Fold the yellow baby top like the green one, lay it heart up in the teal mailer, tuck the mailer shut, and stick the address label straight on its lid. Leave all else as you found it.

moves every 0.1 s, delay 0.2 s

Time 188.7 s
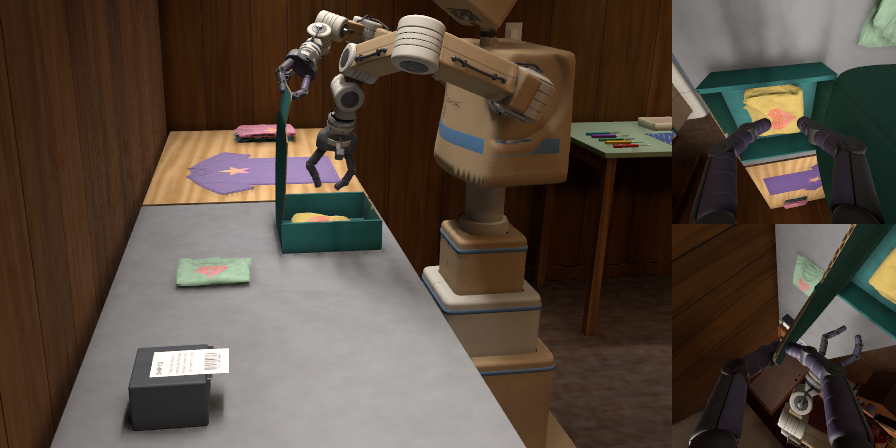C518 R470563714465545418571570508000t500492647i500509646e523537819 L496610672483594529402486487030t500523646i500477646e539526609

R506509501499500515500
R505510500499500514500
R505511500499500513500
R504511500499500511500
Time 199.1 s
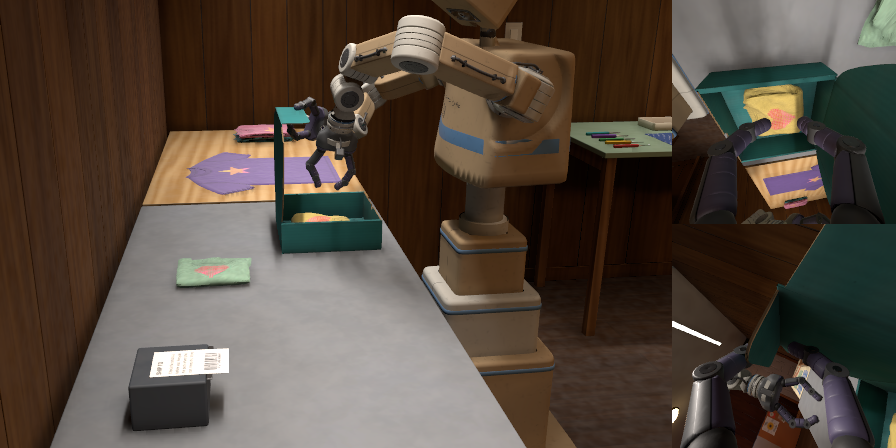C518 R474582715450476417463593496029t500466646i500511647e528579821 L496610672483594529402486487030t500523646i500477646e539526609

Ri500497500
Rt500505499i500495497
Rt500511497i500489493
Rt500517496i500482489
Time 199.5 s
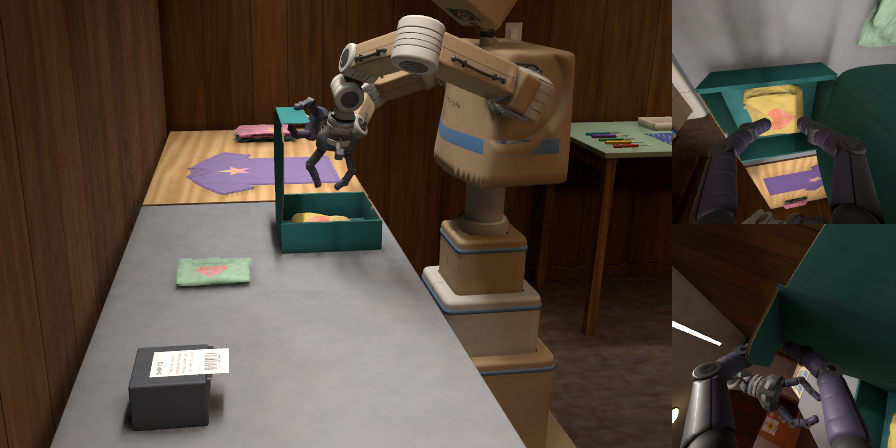C518 R474582715450476417463593496024t500466646i500506647e528579821 L496610672483594529402486487030t500523646i500477646e539526609

Rt500516496i500483490
R501499500t500514496i500487494
Rt500512497
hold
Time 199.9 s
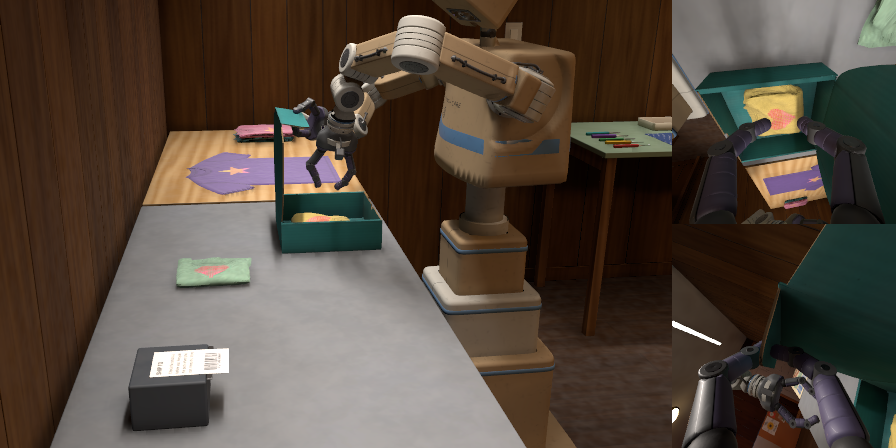C518 R474581714450476416463593496000t500476644i500491638e528579821 L496610672483594529402486487030t500523646i500477646e539526609

Rt500513496i500491496
hold
Rt500513496i500490495
Ri500489495
Rt500514495i500489494
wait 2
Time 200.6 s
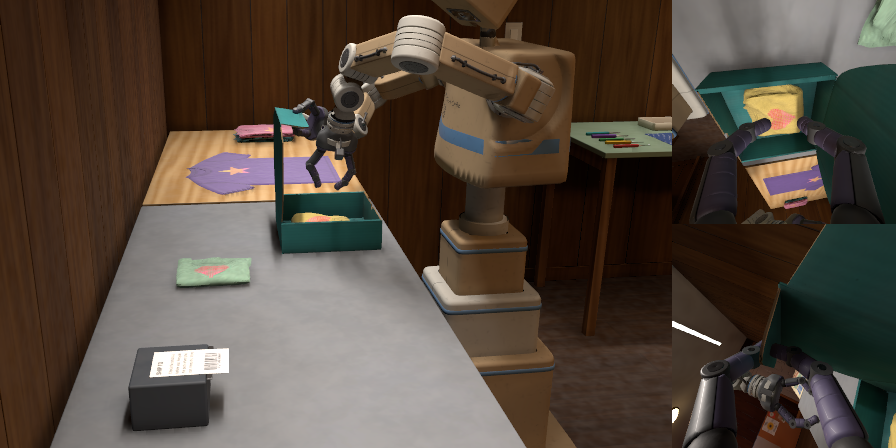C518 R474581715450476417463593496000t500477645i500490640e528579821 L496610672483594529402486487030t500523646i500477646e539526609

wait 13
R501502500
R500505500500500501500
R500505499
R500504499500500501500i500489492
R499504500500500502500
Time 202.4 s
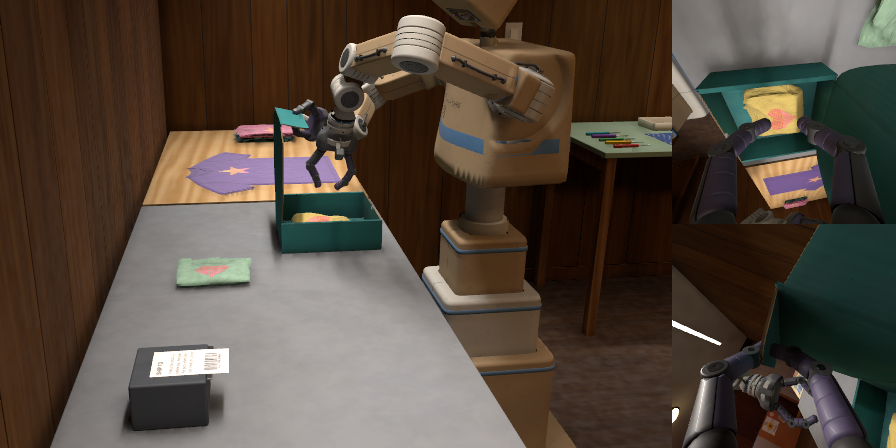C518 R474582715451476417462592495000t500476645i500490640e528580821 L496610672483594529402486487030t500523646i500477646e539526609

R499505500
R498505499500500502500
R498506499500500503500
R498506499500500503500
